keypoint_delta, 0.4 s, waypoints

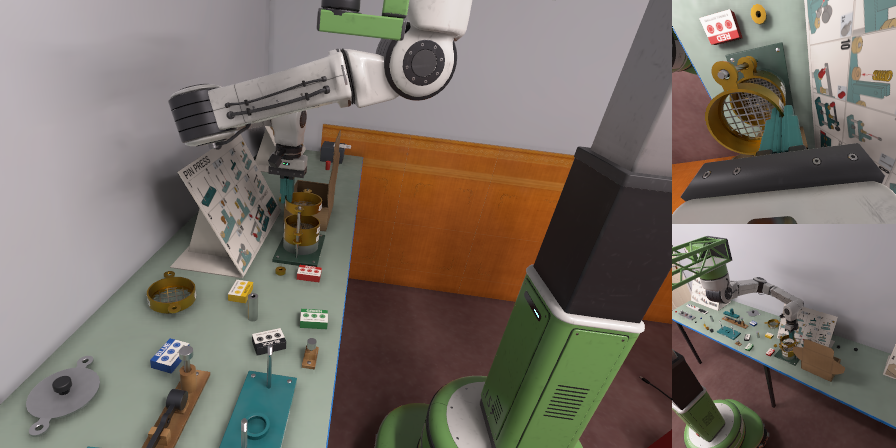R -93 430 1007, 1 100 0, -99 1 10, 4. Base. Camera 586, 5 44 90, 99 -10 0

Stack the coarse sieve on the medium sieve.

R500535500497500500506500499 B500500500
